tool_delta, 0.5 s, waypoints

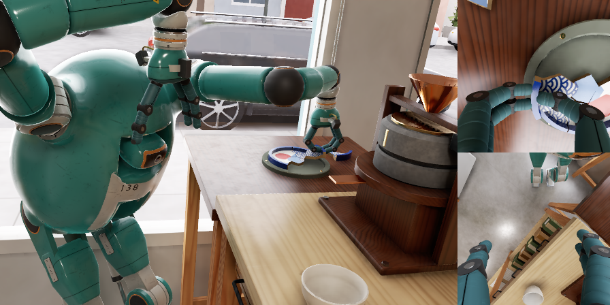R -93 266 798, 0 100 0, 59 0 81, 126, tips 0 -75 146, 12 74 147, -12 74 147. L 329 471 1291, 11 99 4, -97 11 -21, 4, tips 0 12 129, 12 -9 130, -12 -9 130. Base. Camera 513, 3 36 93, 100 -9 0

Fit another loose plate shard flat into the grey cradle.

R500500500 L500501511500500500496t500494496i500505497m500505497 B500500500
